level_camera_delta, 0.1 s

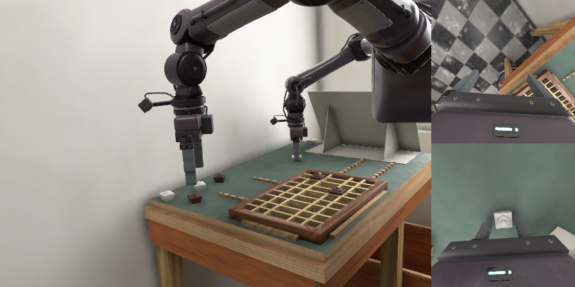R 300 411 1503, 0 100 0, 16 0 99, 49. L -60 225 764, 0 100 0, 8 0 100, 110. Base. Camera 462, -2 22 98, 100 8 0

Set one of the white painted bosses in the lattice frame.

R500500500500500500460 L500500500 B500500500
